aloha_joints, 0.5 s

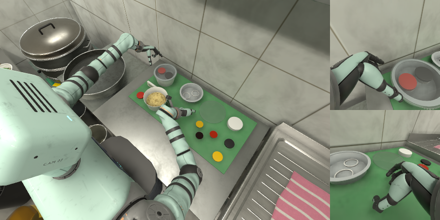R joints 41 9 -52 90 25 -116 167, 515 -10 36, 49 30 -82, 53 -85 0, 39, tips 13 4 97, 12 75 98, 5 37 62. L joints 46 45 -14 58 100 -71 25, 635 328 129, 0 -58 -81, -100 0 0, 60, tips 13 11 103, 13 -88 104, 5 -37 66. Torso joints 312. Base. Camera 129 -221 803, 35 34 -87, 66 -75 -3
[0.810, 0.784, -0.243, 1.004, 1.740, -1.240, 0.439, 0.75, 0.013, 0.011, 0.103, 0.013, -0.088, 0.104, 0.005, -0.037, 0.066, 0.712, 0.163, -0.916, 1.569, 0.442, -2.031, 2.916, 0.49, 0.013, 0.004, 0.097, 0.012, 0.075, 0.098, 0.005, 0.037, 0.062, 0.312, 0.000, 0.000, 0.000]

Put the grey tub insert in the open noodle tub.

[0.784, 0.775, -0.295, 1.127, 1.631, -1.186, 0.573, 0.51, 0.013, -0.001, 0.100, 0.013, -0.076, 0.099, 0.005, -0.036, 0.062, 0.737, 0.184, -0.898, 1.613, 0.493, -2.064, 2.891, 0.50, 0.012, 0.004, 0.097, 0.012, 0.075, 0.098, 0.005, 0.037, 0.063, 0.311, 0.000, 0.000, 0.000]
